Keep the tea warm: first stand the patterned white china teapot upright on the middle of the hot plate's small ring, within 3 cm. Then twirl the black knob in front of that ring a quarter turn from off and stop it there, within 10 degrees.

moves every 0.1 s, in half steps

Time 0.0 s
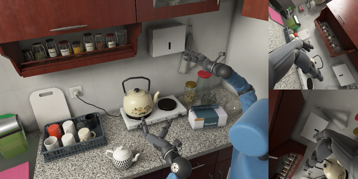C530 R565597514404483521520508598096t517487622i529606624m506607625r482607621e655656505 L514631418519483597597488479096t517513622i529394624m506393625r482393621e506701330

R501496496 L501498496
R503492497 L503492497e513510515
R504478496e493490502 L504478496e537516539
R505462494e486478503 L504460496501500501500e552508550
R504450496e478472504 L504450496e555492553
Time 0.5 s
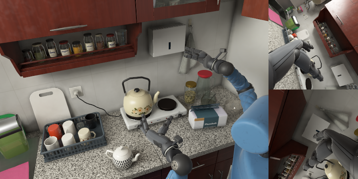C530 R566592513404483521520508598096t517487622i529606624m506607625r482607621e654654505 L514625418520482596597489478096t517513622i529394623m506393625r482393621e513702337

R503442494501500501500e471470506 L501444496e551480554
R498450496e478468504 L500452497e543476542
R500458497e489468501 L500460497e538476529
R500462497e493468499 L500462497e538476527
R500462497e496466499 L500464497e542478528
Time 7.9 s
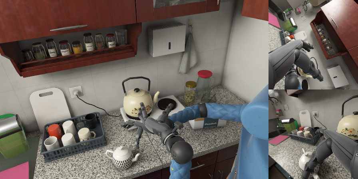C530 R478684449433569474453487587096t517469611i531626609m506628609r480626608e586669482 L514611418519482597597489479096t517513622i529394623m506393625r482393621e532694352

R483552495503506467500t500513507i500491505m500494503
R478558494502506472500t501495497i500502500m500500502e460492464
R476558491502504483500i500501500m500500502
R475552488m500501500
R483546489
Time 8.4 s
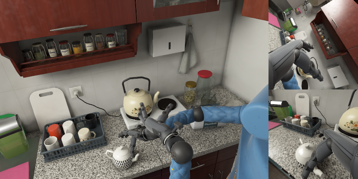C530 R472700447447582478455495589096t517469611i531624611m506626612r480626608e577669473 L514611418519482597597489479096t517513622i529394623m506393625r482393621e532694352

R490536493
R493532493
R491532495
R491530495
R494528495
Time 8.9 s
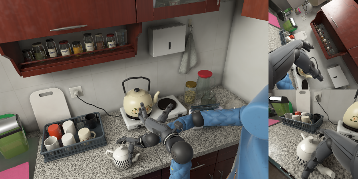C530 R469709446447582478455495589096t517468610i531624611m506626612r480626608e576674469 L514611418519482597597489479096t517513622i529394623m506393625r482393621e532694352

R498516496e495500493
hold
hold
Rt500501502i500498502m500498502r500498502
Rt500506506i499496504m500496504r500495504
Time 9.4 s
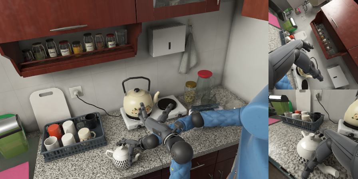C530 R468713445447582478455495589096t517469611i531623612m506625613r480625609e576674468 L514611418519482597597489479096t517513622i529394623m506393625r482393621e532694352

Rt500506505i499495504m500496504
Rt500505503i499494504m500495504r501495504
Rt500503501i499493504m500494504r500495504
Ri499494504m500494504r501495503
Rm500495503r501495504
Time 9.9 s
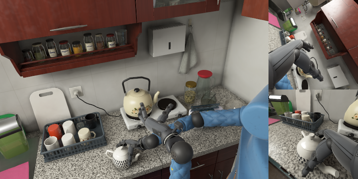C530 R468713445447582478455495589096t517475616i530615618m506617619r481617615e576674468 L514611418519482597597489479096t517513622i529394623m506393625r482393621e532694352

Rt500501500i500496503m500495503r501495503
Rt499503501i499495503m500495503r501495503
Rt499504502i499494504m500495503r501494503
Rt500504502i500497501m500495503
Ri500498500m500495502r500495502
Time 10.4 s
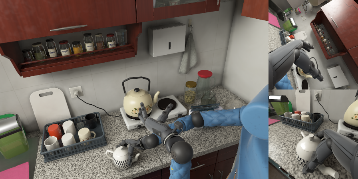C530 R468712446447582478455494589096t517480618i530610622m506609624r482609620e576674468 L514611418519482597597489479096t517513622i529394623m506393625r482393621e532694352

Rt500501500m500495501r500496501
Rt500506503m500495501r500496501
Rm500501500r501494500
Rt500505503m500501500r501494500
Rt500510502i499491503m500495500r500497500
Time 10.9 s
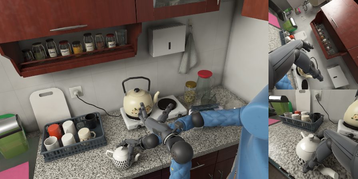C530 R468712445447582478455494589096t517481620i529610622m506608624r483600621e576674468 L514611418519482597597489479096t517513622i529394623m506393625r482393621e532694352

Rt501524505i499483505m500490501
Rt501520505i499487504m500493501 L501498499
Rt502517507i499491503m500496501
Rt502511505i499494502m500497500r500498500
Rm500496501
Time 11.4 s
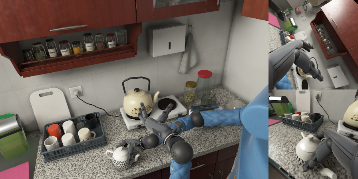C530 R468712446446582479455494589096t517485621i529607623m506606624r483600621e576674468 L514611418519482597597489479096t517513622i529394623m506393625r482393621e532694352

Rt501505501
Rm500497501r500501500
R501498496t499504501
R501488496
R501472496t499505501
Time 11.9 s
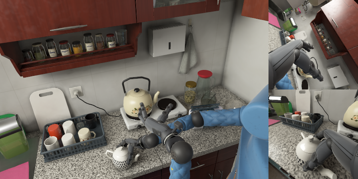C530 R468710445447582478455494589096t517486621i529605624m506605625r483600621e575673468 L514611418519483597597489479096t517513622i529394623m506393625r482393621e532694352

R503460497t500506501m500496500r500499500
R503460497t500507502i500498501m500495500r500498500
R503466500t500507502i500498501m500497500
R503478500t500507502i500498500m500498500r500498501
Rt500506502i500497501m500498500r500497501
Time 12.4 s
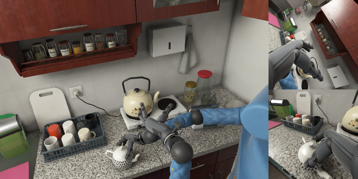C530 R468702445447582478455495589085t517496624i528596627m506600625r483598621e575670470 L514611418519482597597489479096t517513622i529394623m506393625r482393621e532694352

Rt500502500i500503498m500499499r500497500
Rt500504500i500503498m500496500r500496500
Ri500502498m500495500r500496500
Rt500504500i500502498m500495500r500496500
Rt500504500i500503498m500495500r500496500
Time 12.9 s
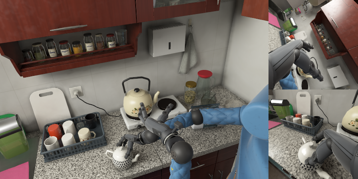C530 R468702445447582478455495589077t517501624i528594627m506595625r483592621e575670470 L514611418519482597597489479096t517513622i529394623m506393625r482393621e532694352

Rt499504500i500504498m500495500r500496500
Rt499501500i501508498m500495500r500496500
Rt500501500m500499500r500501500
Ri500502499r500501500
Rt500501500i499494501m500501500
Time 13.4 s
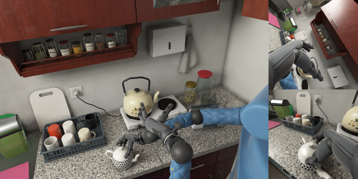C530 R468702445447582478455495589076t517503624i528598626m506592625r484590621e575670470 L514611418519482597597489479096t517513622i529394623m506393625r482393621e532694352

Rt500499500i500495501m500502500r500501500
Rt500498500i500499500m500503500r500502500
Rt500497500i500502500m500503500r500503500
Rt500497500i500503500m500503500r500503500
Rt500489499i501511496m500510500r499510500
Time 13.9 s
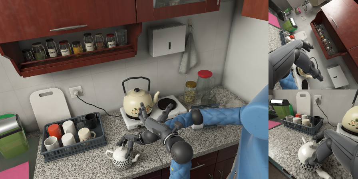C530 R468703445447582478455495589082t517499624i528598626m506596625r483594621e575670470 L514611418519482597597489479096t517513622i529394623m506393625r482393621e532694352

Rt500484496i502518491m500515498r498517498
Rt500482493i503523487m500518494r498519495
Rt500481492i502520487m500518491r498518492
Rt500483490i502516488m500516490r498515490
Rt500490493m500511493r499511492
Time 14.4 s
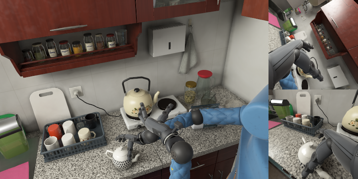C530 R468703445447582478455495589096t517470613i531627609m506623615r481621612e575670470 L514611418519482597597489479096t517513622i529394623m506393625r482393621e532694352

Rm500505496
Rt500499497i500501499r500503498
R501504499i500498501r500501499
R501518499t500499499i500497503
R503530497i500496503
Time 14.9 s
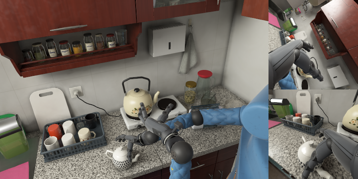C530 R468706445447582478455495589096t517468610i531627609m506626612r480626608e575671469 L514611418519482597597489479096t517513622i529394623m506393625r482393621e532694352

R501534496
R500534497
R500532497
R501522499
R503508497
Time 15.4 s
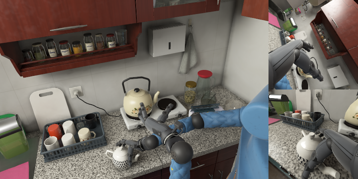C530 R468714445447582478455495589096t517468609i531625610m506626612r480626608e576675467 L514611418519482597597489479096t517513622i529394623m506393625r482393621e532694352

hold
hold
Rt500503504i500497503m500495504r501495504
Rt500504505
Rt500505505i500496504m500495504r501495504
Rt500504503i499495504m500495504r501495504
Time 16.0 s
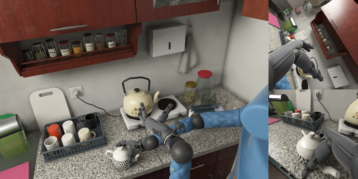C530 R468714445447582478455495589096t517472614i531622613m506621616r481621612e576676467 L514611418519482597597489479096t517513622i529394623m506393625r482393621e532694352

Ri499494504m500495503r501495504
Rt500502500i499493504m500494503r501495504
Rt500502500i499494503m500495503r501494504
Ri499495503m500496503r501493504
Rt500499500m500496503r501493503
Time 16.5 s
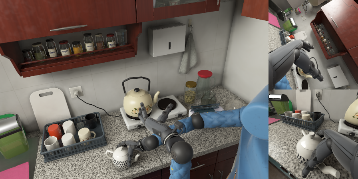C530 R468714444447582478455495589096t517475616i530613619m506613621r482612619e576676467 L514611418519482597597489479096t517513622i529394623m506393625r482393621e532694352

Rt500494497i500497502m500495503r501493502
Ri500501500m500495503r501494501
Rt500502501i500499500m500498500r500499501
Rt500522509i499490503m500494500
Rt500541511i499478505m500487501r500501500
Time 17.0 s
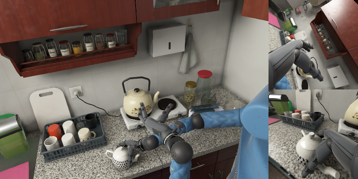C530 R468714445447582478455495589096t517478618i529609621m506610623r482606621e576676467 L514611418519482597597489479096t517513622i529394623m506393625r482393621e532694352

R503498497t501554507i498471505m500482502
Ri498471504m500482501
Rt502551500i498466505m500477502r500496500
Ri497466505
Ri497466506
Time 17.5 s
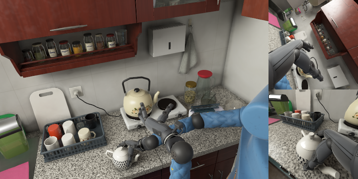C530 R468714445447582478455495589096t516486621i529607622m506608623r482603621e576676467 L514611418519482597597489479096t517513622i529394623m506393625r482393621e532694352

Ri498466505
hold
R500496500
R500490500
R500476500
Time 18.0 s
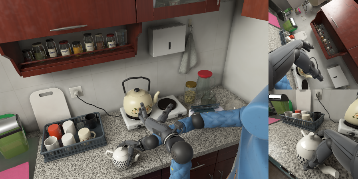C530 R468713444447582477455495589096t516487622i529608622m506609624r482602621e576675467 L514611418519482597597489479096t517513622i529394623m506393625r482393621e532694352

R501460501t503548500i497463505m500474502r501490502e493478507
R501450499
R504450498
R504464498
R501478499
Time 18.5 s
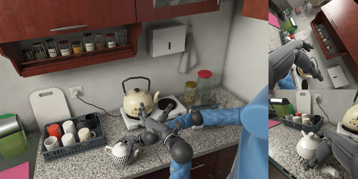C530 R468704445447582478455495589096t516488622i529609621m506610624r482602621e575671469 L514611418519482597597489479096t517513622i529394623m506393625r482393621e532694352

hold
hold
Rt504547500r500492501
R513492506500502500500
R529488521500508500500
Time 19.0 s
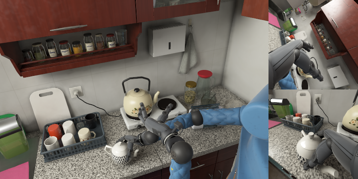C530 R469704445447582478455495589096t517488622i529609621m506610624r483601621e575671470 L514611418519482597597489479096t517513622i529394623m506393625r482393621e532694352

R550486540499514501500
R568482554499520501500e540504545
R578482563500524500500t503546500i497461506r500491501e546500550
R581482566500524500500e550500549
R582482567500524500500e553500546
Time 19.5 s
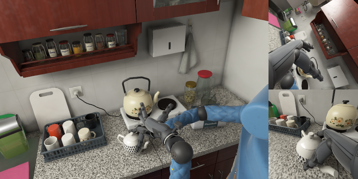C530 R486701460444582488473495596096t518488622i529609622m506610624r483601621e587673482 L514611418519482597597489479096t517513622i529394623m506393625r482393621e532694352

R582480567500524500500t502546500i497461505r500493501e554498541
R581482566501526499500e554496539
R581480566501526499500e553490537
R581480566500524500500e557492536
R582482567500524500500e560492533
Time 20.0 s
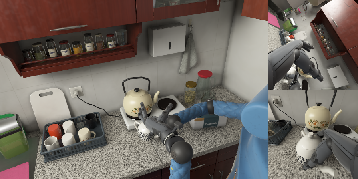C530 R508697480442582502496495600096t518488622i529609622m506610624r483601621e603671493 L514611418519483597597489479096t517513622i529394623m506393625r482393621e532694352

R582482567500526500500e559488530
R579480567500526500500t501545500i497461505e559484527
R581480566501526499500e559484524
R581480566501526499500e563484523
R581482566500526500500e563478520
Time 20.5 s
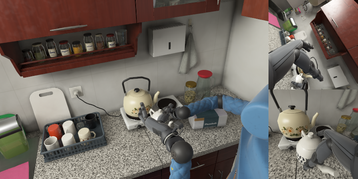C530 R530693499445582516520495598096t517488622i529609622m506610624r483601621e621667500 L514611418519483597597489479096t517513622i529394623m506393625r482393621e532694352

R581480566500524500500e563474517
R579480564501524499500e564472515
R579480564501526499500e560470511
R578478566500526500500e560470509
R577480567500524500500t501544500i497461505e558468504
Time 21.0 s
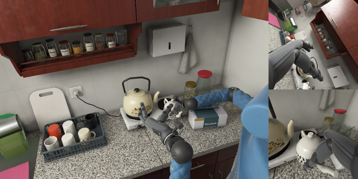C530 R552690519450582528543496590096t517488622i529609622m506610624r483601621e639659504 L514611418519483597597489479096t517513622i529394623m506393625r482393621e532694352

R566482573500524500500e547470502
R548480584501524501500e528476502
R520484591503520500500e501492501
R484486591501512499500e470504503
R456490584500506500500
